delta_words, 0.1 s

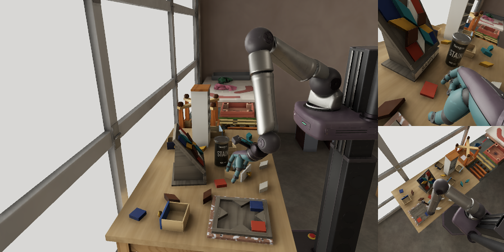R 148 562 928, -41 91 -4, -12 0 99, 47, tips 15 5 125, 15 89 125, 6 44 74, -10 41 65, -22 39 60. Base. Camera 628, -1 35 94, 100 4 0

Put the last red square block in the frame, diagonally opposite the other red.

R left 17 down 3 away 29 tipaway 1 ccw 2 tipright 8 close 1t500500500i500500500m500500500r500500499l501500500
